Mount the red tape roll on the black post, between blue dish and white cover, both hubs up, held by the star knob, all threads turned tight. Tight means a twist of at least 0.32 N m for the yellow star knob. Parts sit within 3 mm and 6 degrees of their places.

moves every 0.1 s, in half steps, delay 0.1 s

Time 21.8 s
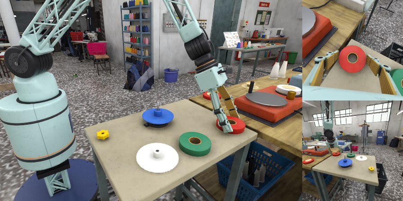C524 R583594408543585469442500419111e478427441

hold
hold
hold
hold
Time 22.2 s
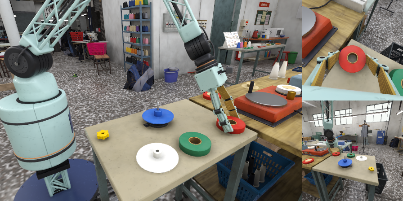C524 R584594408543585469442500419110e478427441

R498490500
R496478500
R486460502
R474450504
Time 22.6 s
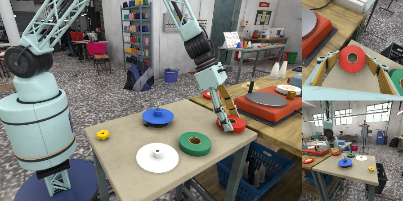C524 R583592408543585469442500419110e477425441

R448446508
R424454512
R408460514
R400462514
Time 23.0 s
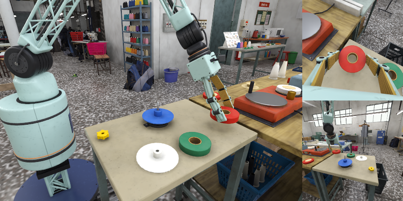C524 R573581410544585470442501418111e466415443

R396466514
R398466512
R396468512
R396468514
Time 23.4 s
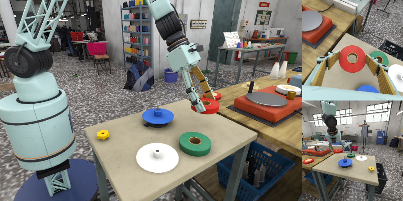C524 R553572413545584470443501418110e450403445

R396472514
R394478514
R392486512
R394494512
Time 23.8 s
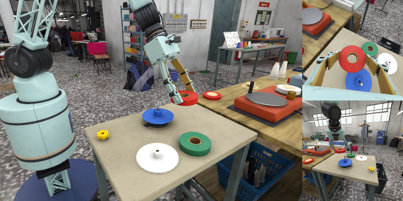C524 R531565416545584470443501418110e433393447

R404504510
R422516508
R446536506500502504500
R468548502
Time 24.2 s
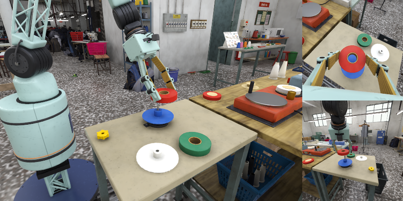C524 R511565418545584470443501418110e422388448

R486546500
R496532500
R500516502
hold
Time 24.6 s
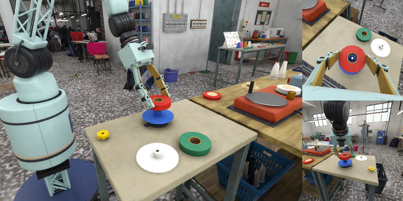C524 R507573419543585469442500419110e429391448

hold
hold
hold
R500504500
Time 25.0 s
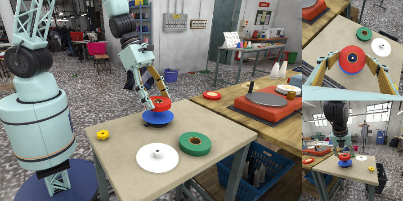C524 R507574419543585469442500419110e430391448

R500508498
R500510498
R500510500
R500512500
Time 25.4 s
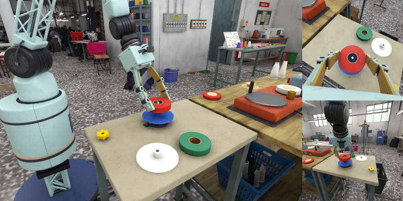C524 R507576419543585470442500419110e432392448

R500512500
R500510500
R500510500
R500510500
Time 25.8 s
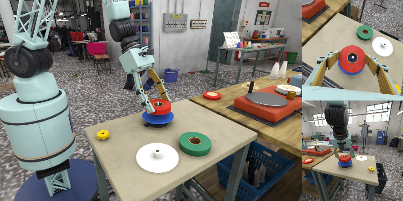C524 R507578419543585469442500419110e435394448

R500510500
R498510500
R498510500
R500510500
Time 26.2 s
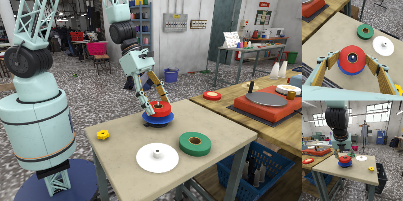C524 R507580419543585469442500419110e437395447

R500510500
R500510500
R500510500
R500510500
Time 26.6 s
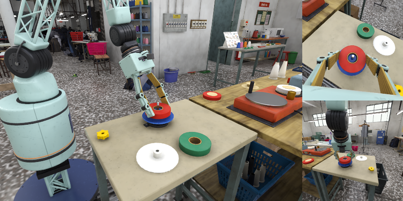C524 R507582419543585469442500419110e440397447

R500510500
R500510500
R500510500
R500506500
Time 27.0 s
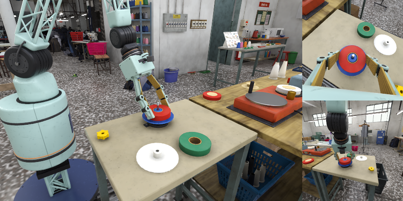C524 R507585419543585469442500419110e443398447

hold
hold
R500502500500502500523
R500500500500504500500
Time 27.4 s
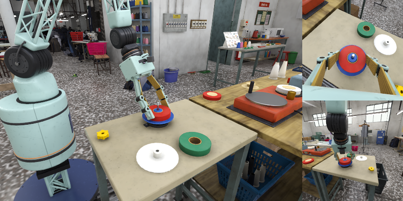C524 R507585419543585469442500419110e443399447

R502500502502504500500
R502498500502504498500
R500494500
R500492500
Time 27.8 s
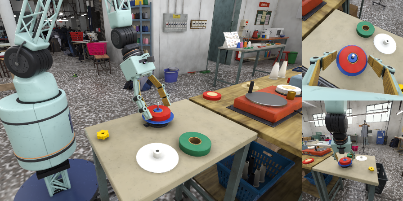C524 R507585419542585468439501420133e444399448

R500484500
R500476500
R498458494
R498450484500502502500
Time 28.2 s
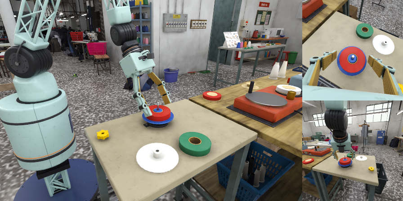C524 R507581419543585468440501420133e440396448

R496460464500506502500
R496480444500510502460
R496504418502516502460
R492516402502518502460
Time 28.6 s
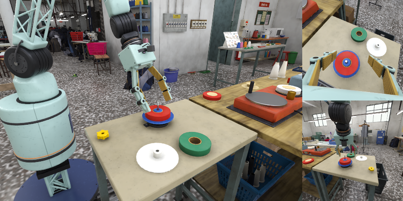C524 R507574410540586467436500424133e430392445

R492524392500520502500
R492524392500520502460
R492526392500520502460
R490526394498520502462
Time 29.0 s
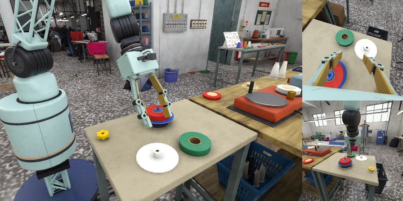C524 R505578387534587465426501433084e434395432

R492524404498518502500
R494518418498516502500
R494512442498512502500
R496508466496508500500
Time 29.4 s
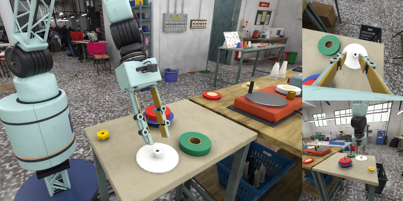C524 R504583368528588462418501442054e438399420

R498504486496504500500
hold
hold
hold
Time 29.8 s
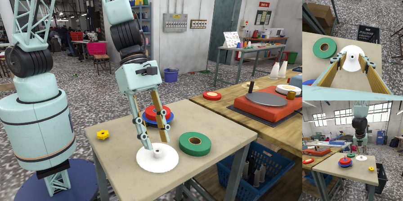C524 R503584365527588461417500444054e439401417

R502508498
R504516496
R506526492
R506532492
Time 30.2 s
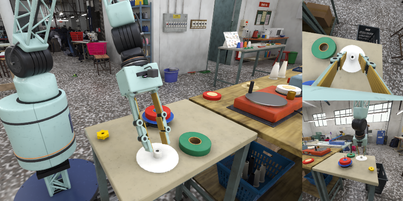C524 R504586364527588460417500444054e441402417

R504530492
R504522496500500500462
R500510498
hold
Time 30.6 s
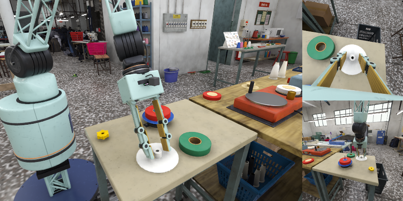C524 R505592363527588460417500444054e446406414

R500502500
R500500500
hold
hold
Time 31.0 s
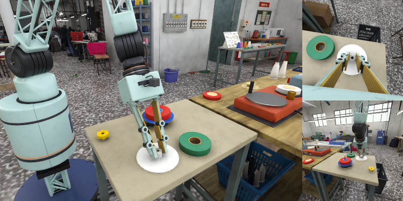C524 R505592363527588460417500444027e447406413

hold
hold
R500492500
R500480502
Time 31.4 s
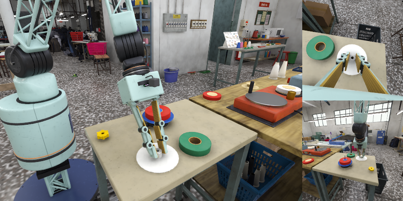C524 R505592363527588460417500444026e447406413

R500462510500498500500
R502450520500496500500
R502440542500494500500
R504440562500492500500
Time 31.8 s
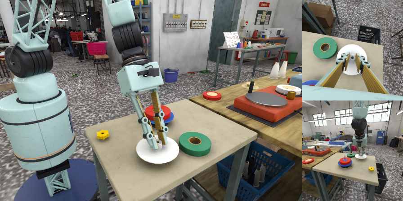C524 R505583366528588461418500443026e441402417

R504442578500492500500
R504448584500492500500
R504450588502490500500
R504452588502490500500
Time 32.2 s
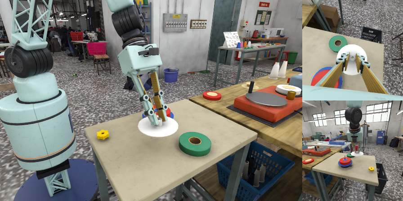C524 R505571383530587461421500438026e430393430

R504462592504492502500
R506472596504492502500
R506484596502492500500
R504494594502494500500
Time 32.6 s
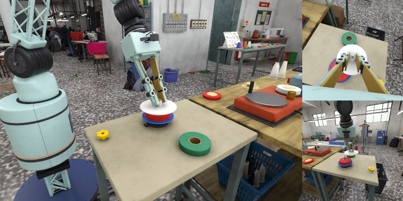C524 R506563402532587463425499434026e421388442

R504500580502494500500
R502502562
R502508538
R500510518504498500500
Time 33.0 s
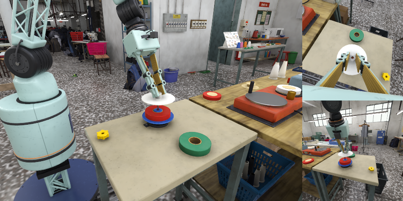C524 R507562418533587464427499432026e420387451

R500510506
hold
hold
hold
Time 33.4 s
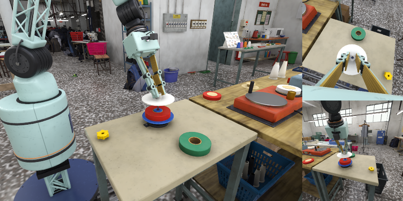C524 R507564419533588465428500431026e421387451

R502502500
R502506500
R500510500
R500510500
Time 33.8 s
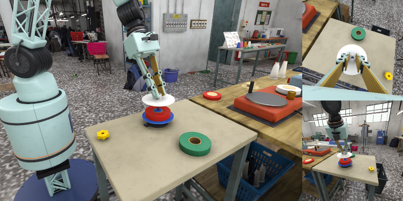C524 R507565419533588465428500431026e422388451

R500510500
R500512500
R498512500
R500512500
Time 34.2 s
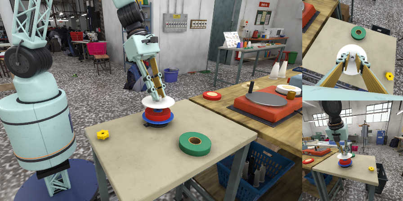C524 R507567419533588465428500431026e424389451

R500512500
R500510500
R500510500
R500512500
